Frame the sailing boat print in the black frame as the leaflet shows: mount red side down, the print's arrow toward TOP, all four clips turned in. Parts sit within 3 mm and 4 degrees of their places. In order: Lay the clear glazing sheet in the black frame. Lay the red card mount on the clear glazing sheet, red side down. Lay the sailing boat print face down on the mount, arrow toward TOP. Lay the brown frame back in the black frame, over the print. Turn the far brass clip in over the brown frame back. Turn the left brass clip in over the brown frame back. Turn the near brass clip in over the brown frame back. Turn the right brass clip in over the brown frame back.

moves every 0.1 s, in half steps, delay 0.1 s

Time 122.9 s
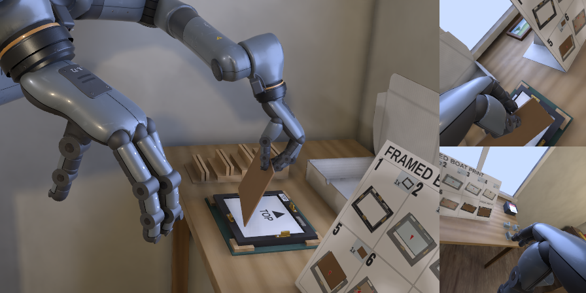C521 R477563373500600500594501465096t517487622i529606623m506607625r482607621e371526352 L530611514466594498406466503000t517463623i524448625m506448624r487450621e463543584

L506524504498492501500
L506526504
L503520501
L498512501499498498500
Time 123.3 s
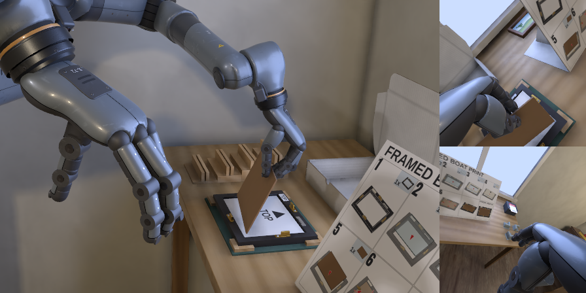C521 R478564373500600500594501465096t517487622i529606623m506607625r482607621e371526352 L531616515466594496406466500000t517463623i524448625m506448624r487450621e463546583

L496504502499494498500
L491500504500488500500
L487498505500482500500
L488500507500480500500
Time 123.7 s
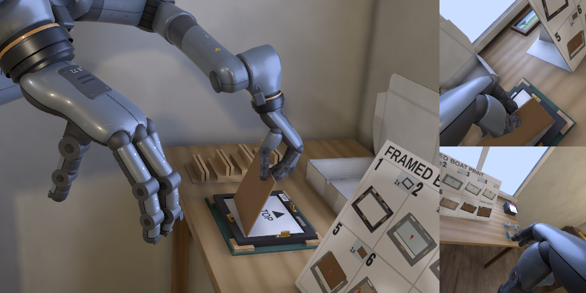C521 R477564373500600500594501465096t517487622i529606623m506607625r482607621e371526352 L530617515466594493406466494000t517463623i524448625m506448624r487450621e463546584

L490500506500482500500
L493500503501488502500
hold
hold
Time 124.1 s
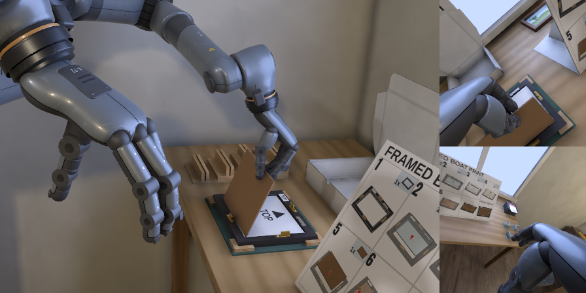C521 R477564373500600500594501465096t517487622i529606623m506607625r482607621e371526352 L528617516467594490408466483000t517463623i524448625m506448624r487450621e461545585

hold
L504506500503498497500t502486496i499508497r500502499
L511514500505496496500t500495499i500503499m500501500r500501500
L513524501505494496500t500501500i500499500m500499500r500499500
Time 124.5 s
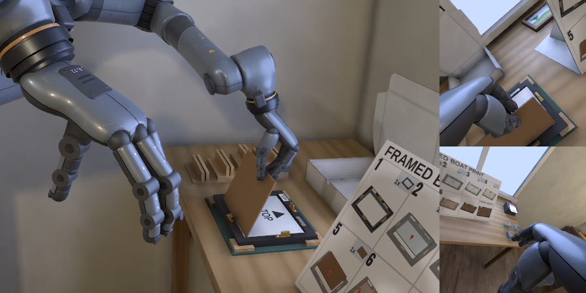C521 R477564373500600500594501465096t517487622i529606623m506607625r482607621e371526352 L529617516469595491407467482000t517463623i524448625m506448624r487449621e462546585

L516534502506494493500i500499500m500499500r500499500
L516542502507494491500t500501500i500498500m500498500r500498499
L518542501507494491500t500502500i500497500m500497500r500498499
L514544503504496490500t500505500i501492500m500492500r499492500
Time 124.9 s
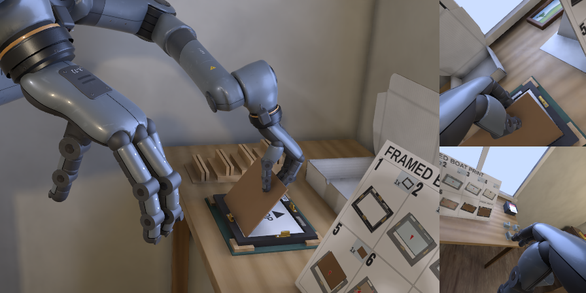C521 R478564373500600500594501465096t517487622i529606623m506607625r482607621e371526352 L534626516475597494406474476004t517466624i524445625m506446624r487446621e463553581

L512544504504500488500t501511499i502484500m500487500r499487500
L510544504503500490500t501518499i502478499m500486500r498483500
L510538503503500490500t501523498i502476497m500485500r498483500
L507530501501500493500t500521499i502480498m500483501r498483500
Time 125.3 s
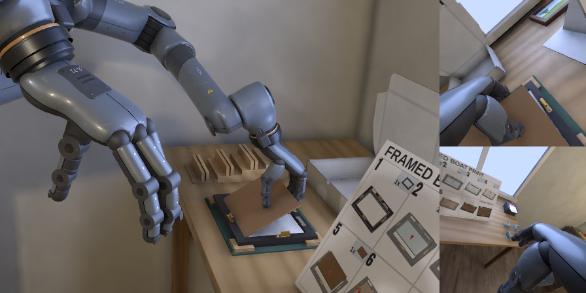C521 R478564373500600500594501465096t517487622i529606623m506607625r482607621e371526352 L536635517482598496405482476041t518484623i526422624m506430624r485428621e463558579

L504522500501500493500t499512500i501489500m500483500r499486500
L505512502t499503501i500497501r499490500
L508502503i500501501m500494500r499494500
L512498504t500498501i500502501
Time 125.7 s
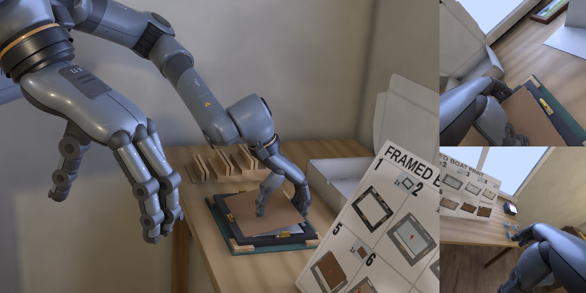C521 R477564373500600500594501465096t517487622i529606623m506607625r482607621e371526352 L538638518485599497404484475066t517495623i527412624m506414624r484414621e463560579

L512498504r500499500
L512498502t500499500
L512494502e507492497
L510484503
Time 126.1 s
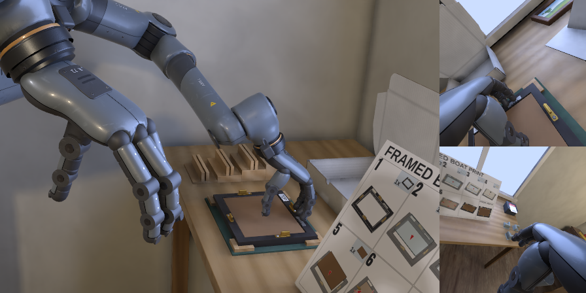C521 R478564373500600500594501465096t517487622i529606623m506607625r482607621e371526352 L540637518485599497404484476064t517494624i527413625m506413625r484412621e463560578

L510470503
L505452502
L501444502
L498462501
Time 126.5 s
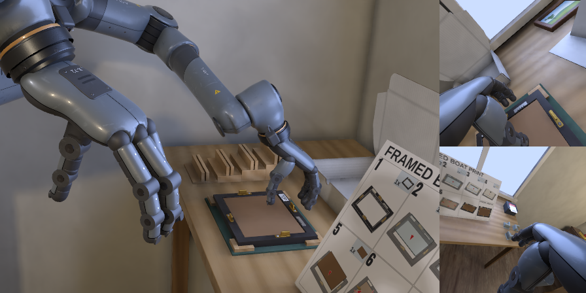C521 R478564373500600500594501465096t517487622i529606623m506607625r482607621e371526352 L542628519485599497404485475064t517493624i527413625m506413625r484412621e464555579

hold
hold
hold
hold
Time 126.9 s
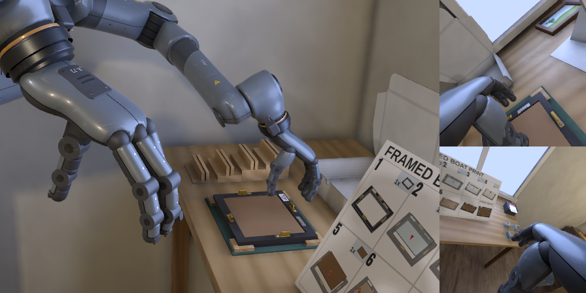C521 R478564373500600500594501465096t517487622i529606623m506607625r482607621e371526352 L542626519485599497404485475064t517493624i527413625m506413625r484412621e464554580

hold
Lt500502500i500497500m500505499r500502500
Lt500508501i501491501m500522490r501516496
Lt500515500i501486500m500536473r503539479
Lt500516498i501487499m500535461r503542460
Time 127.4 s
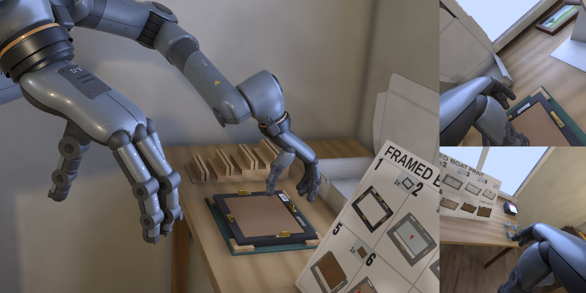C521 R477564373500600500594501465096t517487622i529606623m506607625r482607621e371526352 L542626519485599497404485475065t517499624i528406626m506428619r485423619e464554580

Lt500511498i501491498m500521463r502529456
Lr500510470
Lm500501491
Lm500500496r500501494
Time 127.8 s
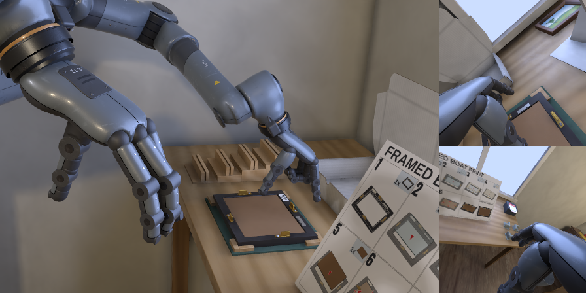C521 R477564373500600500594501465096t517487622i529606623m506607625r482607621e371526352 L542626519485599497404485475070t517512622i529395624m506456577r487460571e464554580

Lr500500496
hold
hold
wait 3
L494510522498492501500t500492501i499505501
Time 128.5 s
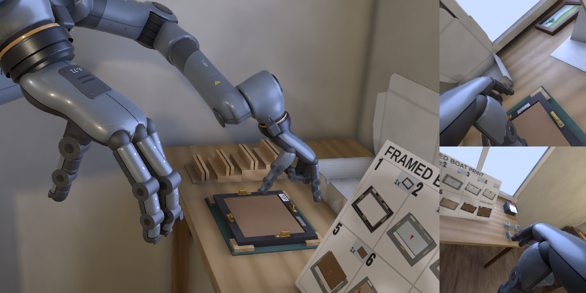C521 R478564373500600500594501465096t517487622i529606623m506607625r482607621e371526352 L542626519485599497404485475070t517512622i529395624m506456575r487460567e464554580

L487522548499484503500
L482530566499480503500t500493501i499505501
L481534569499478503500i500502499
L483538548498484501500
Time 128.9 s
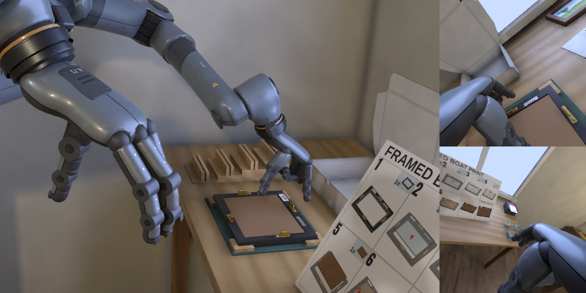C521 R478564373500600500594501465096t517487622i529606623m506607625r482607621e371526352 L539631529484599494408483464058t517504623i528404627m506456575r487460567e459553584

L486538519
L481524501t500497501i500499500r500500499e496504502
L472508494t500501500e494492507
L469500489t500501500i500501500
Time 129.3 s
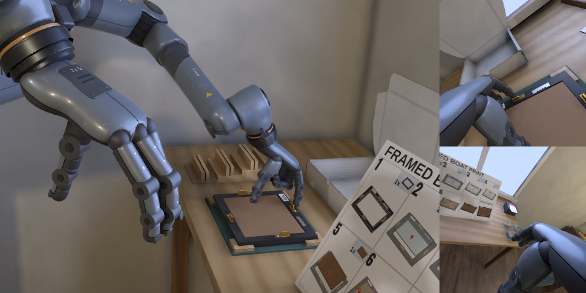C521 R478564373499600500594501465096t517487622i529606623m506607625r482607621e371526352 L535638533484598492410482460057t517503624i528402625m506456575r487460567e457553586

L471500482
L482500477501500502500i500502500
L495500476
L501500476
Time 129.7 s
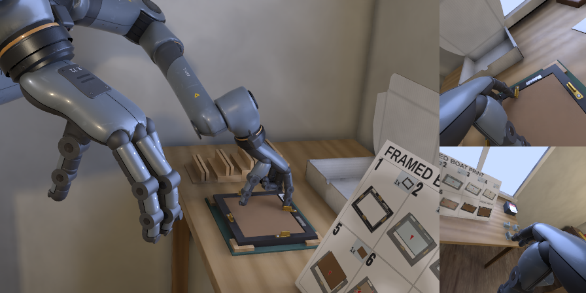C521 R477563373500600500594500465096t517487622i529606623m506607625r482607621e371526352 L530638530484598493410482460058t517504624i528403625m506456575r487460566e457554586

L501500476i500502500
L500500478
R498502494 L502500480i500503500
L502498480i500504501
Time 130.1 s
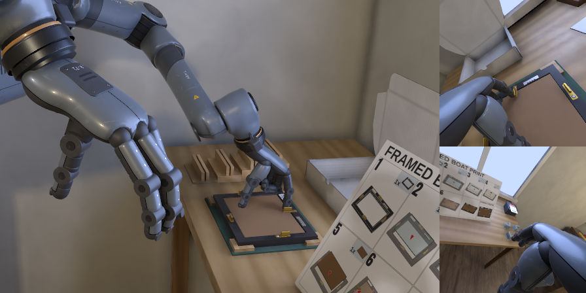C521 R478563374500600500594500465096t517487622i529606623m506607625r482607621e371526352 L530638528484598494411483458059t517504624i528401624m506456575r487460566e458556585

Li500504501
hold
Li499505501
hold
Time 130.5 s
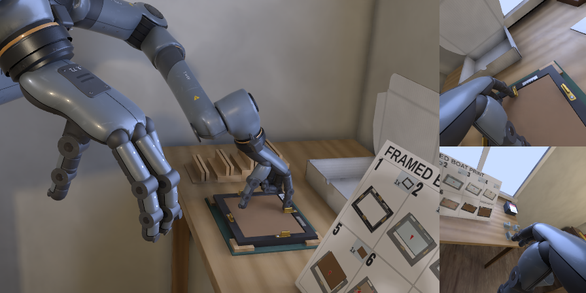C521 R477563373500600500594501465096t517487622i529606623m506607625r482607621e370526353 L530638528484598494411483457058t517504624i528402625m506456575r487460566e458556584

hold
L503500486i499505501
R503502497
L501500487
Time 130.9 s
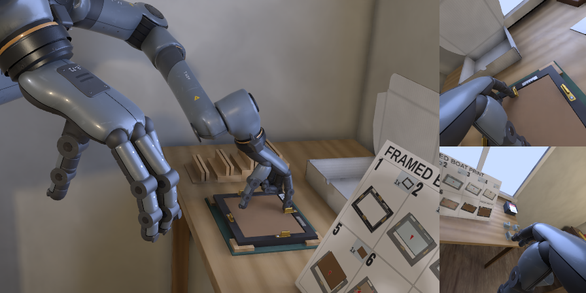C521 R477563373500600500594500465096t517487622i529606623m506607625r482607621e370526353 L530638528484599494411483457058t517504624i528403625m506456575r487460566e458556584

L498498496i499505501
R501502497 L495494509
L498486505
L504476490i500500499
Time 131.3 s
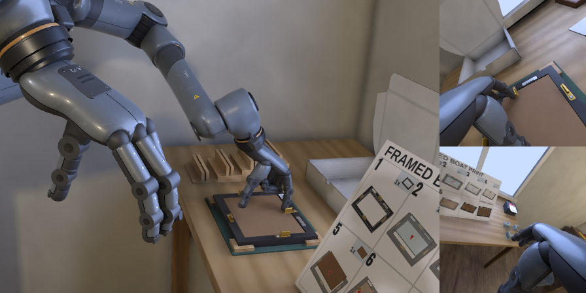C521 R477564373500600500594501465096t517487622i529606623m506607625r482607621e370526352 L530637528484598493411482459056t517504624i528407626m506456575r487460566e457555585

R501500502 L510480477i500497499
R503500503 L510496468i500495499
L508514477500500500500
L503520492
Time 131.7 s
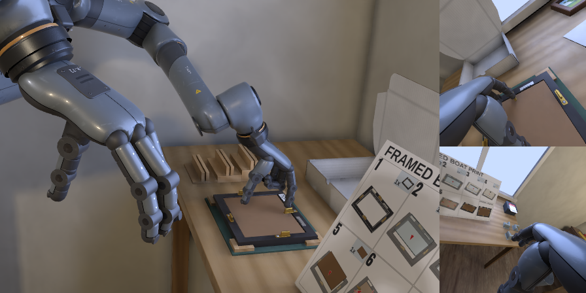C521 R478564373500600500594500465096t517487622i529606623m506607625r482607621e371526352 L531635523484598493410482460057t517504624i528404625m506456575r487460566e460557583

L495516504
R496498502 L492508512
L494502511
R497500499 L498500505
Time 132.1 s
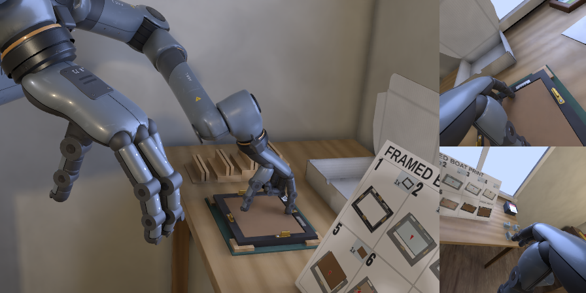C521 R478564373500600500594501465096t517487622i529606623m506607625r482607621e371526352 L531637524484598493410482460058t517504624i528403625m506456575r487460566e459557583

hold
L499500498
hold
hold
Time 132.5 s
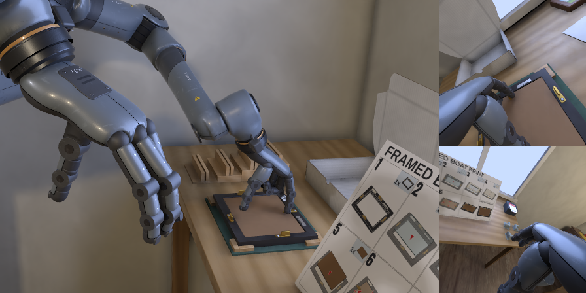C521 R477564373500600500594501465096t517487622i529606623m506607625r482607621e371526352 L530638524484598493410482460058t517504624i528403625m506456575r487460566e459557584

L501484497500498500500
L497472497500492500500
L482478514500470500500e497484508
L464490534500446500500
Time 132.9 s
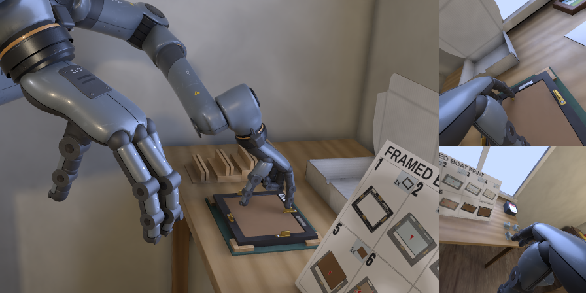C521 R478564373500600500594501465096t517487622i529606623m506607625r482607621e371526352 L529634525485598491415482451058t517504624i528403625m506456575r487460566e458555584

L454498545500434500500
L452500546500432500500
L454500545501432502500
L455502542501434502500
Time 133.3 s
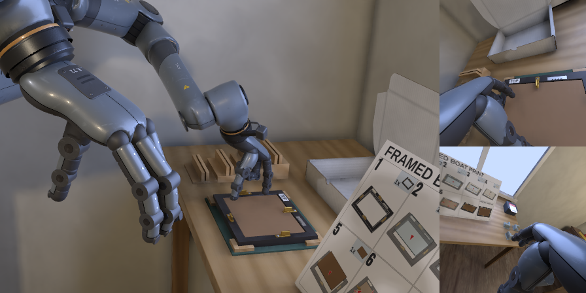C521 R477564373500600500594501465096t517487622i529606623m506607625r482607621e371526352 L519633535491598485449482416058t517504624i528403625m506456575r487460566e454555587

L459508536500440500500e487498510
L466514529500452500500
L482520509501472502500
L495522487
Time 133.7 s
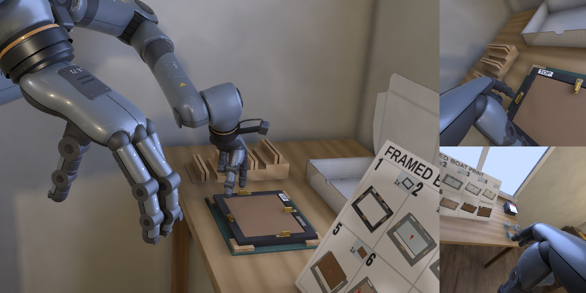C521 R477564373500600500594501465096t517487622i529606623m506607625r482607621e371526352 L513636540497598482481482403058t517504624i528403625m506456575r487460566e452556588

L505514474
L513504469
L519502473
L522500480i500502501
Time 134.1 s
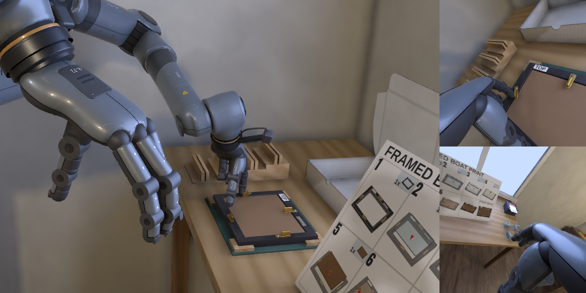C521 R477564373500600500594501465096t517487622i529606623m506607625r482607621e371526352 L514638535497598483482483403058t517504624i528402625m506456575r487460566e454560585

L524500490
L523500497
L517500499
L514500498
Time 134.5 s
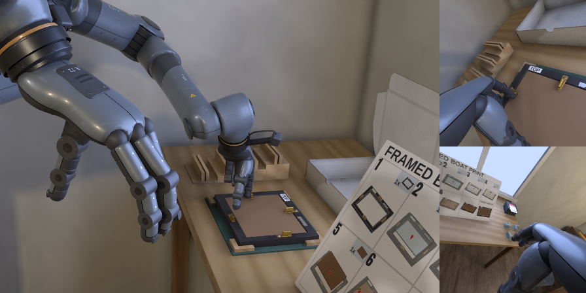C521 R477563373500600500594500465096t517487622i529606623m506607625r482607621e371526352 L517638534496599483483483403056t517504624i528406626m506456575r487460566e457563582

R506502498 L514500497i500497499
R506502498
Li500496499
hold
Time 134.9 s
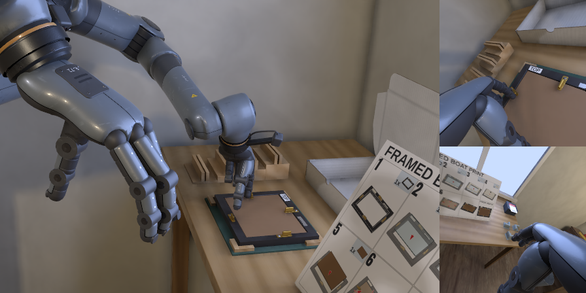C521 R477563373500600500594500465096t517487622i529606623m506607625r482607621e371526352 L517638534496599484484483403057t517504624i528406625m506456575r487460566e457563582

L517500499i500496499
L520500501i500496499
Li500495499
R507502501 L515500500
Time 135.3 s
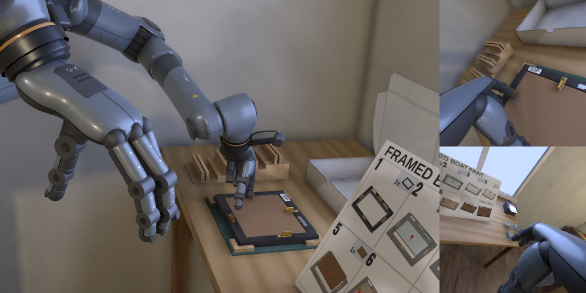C521 R477563373500600500594500465096t517487622i529606623m506607625r482607621e371526352 L518638534496599483484483403057t517504624i528406625m506456575r487460566e457564581

Li501494499
hold
Li501493499
hold
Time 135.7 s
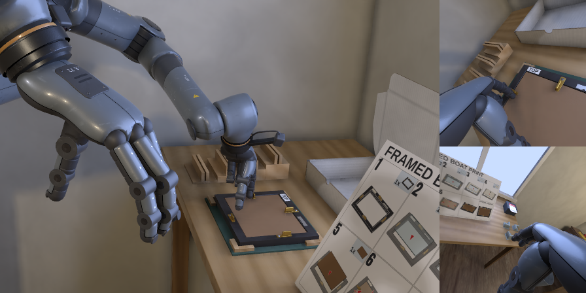C521 R477563373500600500594500465096t517487622i529606623m506607625r482607621e371526352 L518638533496599483483483403057t517504624i528405625m506456575r487460566e458564581

hold
L500490500i501493498
L485480495499508498500
L472480484499528498500
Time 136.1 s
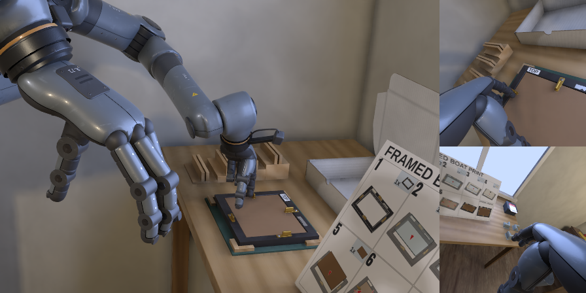C521 R477564373500600500594501465096t517487622i529606623m506607625r482607621e371526352 L518636533497598483482483403059t517504624i528401624m506456575r487460566e457563582

L462482470499548498500i500502501
L458488461500560500500i499505501
L459496458500564500500e492472516
L460502460500566500500
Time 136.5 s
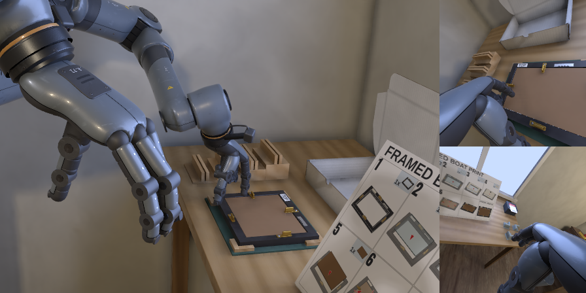C521 R477564373500600500594501465096t517487622i529606623m506607625r482607621e371526352 L510633526491599485449483416058t517504624i528402625m506456575r487460566e455559586

L460502460500566500500
L460500460498566501500
L463502461498562501500
L470514469500546500500
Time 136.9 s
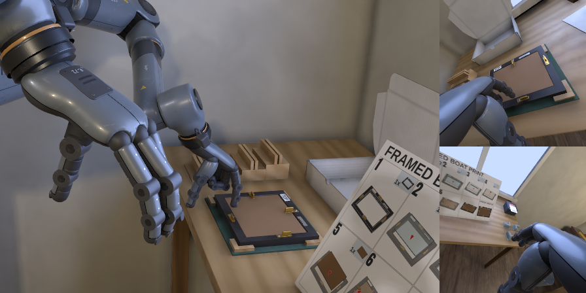C521 R478564373499600500594501465096t517487622i529606623m506607625r482607621e371526352 L501633518485598491415483451058t517504624i528404625m506456575r487460566e452553589

L483526481500528500500
L508524493
L527512502498504501500
L532504510
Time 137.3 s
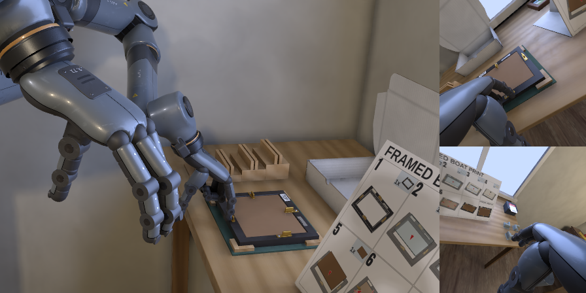C521 R478564373500600500594501465096t517487622i529606623m506607625r482607621e371526352 L499638514483598494407482468058t517504624i528404625m506456575r487460566e452555589

L528500516i500499500
L520500522
L514500524
L505500524e498480505
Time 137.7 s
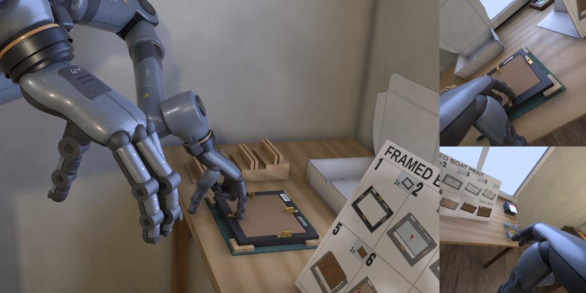C521 R478564373500600500594501465096t517487622i529606623m506607625r482607621e371526352 L505638518483598494407482468057t517504624i528405625m506456575r487460566e452552590

L501500523i500498500e497476508
L499502518
Li500497500
hold
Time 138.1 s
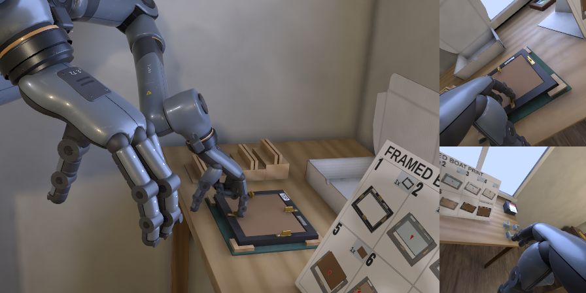C521 R477564372500600501594501465096t517487622i529606623m506607625r482607621e371526352 L505638520483598493406482470057t517504624i528405625m506456575r487460566e452549591

L499502513
hold
Li500497499
hold
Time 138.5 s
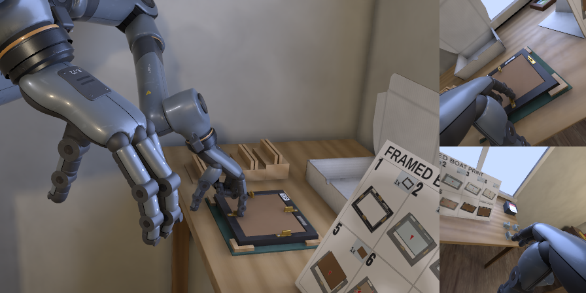C521 R477564372500600501594501465096t517487622i529606623m506607625r482607621e371526352 L505638520483598493406482470057t517504624i528404625m506456575r487460566e451549591

L500500506i500496499
L503488497
L508476488503502501500
L527476480502526499500
L544486482502550499500i500501500
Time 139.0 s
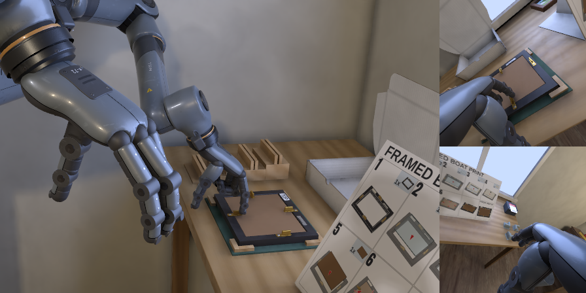C521 R478564373500600500594501465096t517487622i529606623m506607625r482607621e371526352 L506634519483598495406482473059t517504624i528401625m506456575r487460566e453548590

R498500496 L553494482500562500500i500502500
L556498484500568500500i500502500
L557498485500568500500
L555498486499568498500i500501500
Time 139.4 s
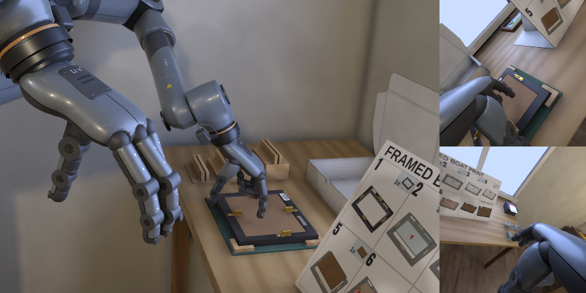C521 R477564373500600501594501465096t517487622i529606623m506607625r482607621e371526352 L518633515482598504404482519058t517504624i528403625m506456575r487460566e457546588

R500500500 L553500487499568498500
L553498487500568500500
L554498489500566500500
R503500501 L550502490500562500500
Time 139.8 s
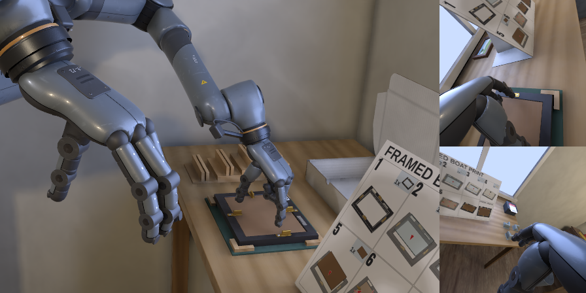C521 R477564373500600500594501465096t517487622i529606623m506607625r482607621e370526352 L530633513486598512425482564058t517504624i528404625m506456575r487460566e464545582

L536514492499546498500
L521526498499530498500e519510479
L506522515500514500500
L497510529
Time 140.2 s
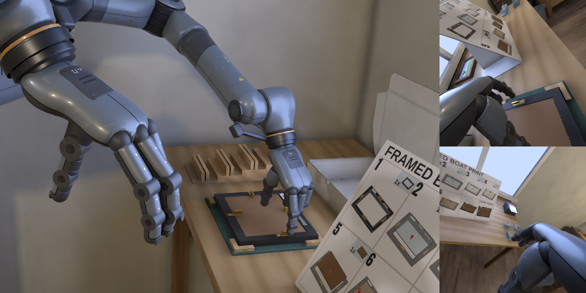C521 R478564373500600500594501465096t517487622i529606623m506607625r482607621e371526352 L537637511490598515446482583058t517504624i528404625m506456575r487460566e469547578

L488504533
L482500529
L478500520
L476500510i500501501
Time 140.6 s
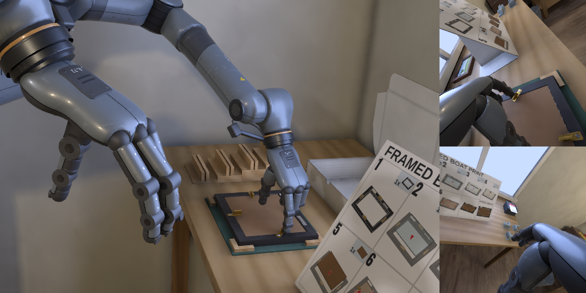C521 R478564373500600500594501465096t517487622i529606623m506607625r482607621e371526352 L535638518490598515447482583058t517504624i528403625m506456575r487460566e466544581

L475500502
L477500501
L480502498i499505501
hold
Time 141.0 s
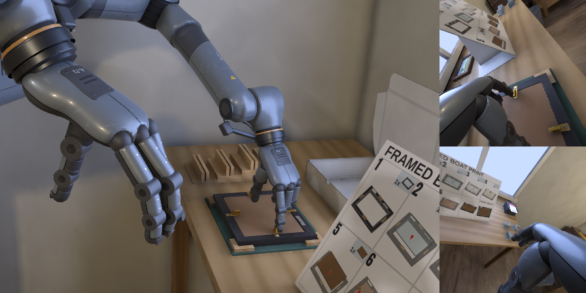C521 R478564373499600500594501465096t517487622i529606623m506607625r482607621e371526352 L531638519491598515446483583060t517504624i528400625m506456575r487460566e464543583

Li499507501
hold
Li499508501
Li499508501
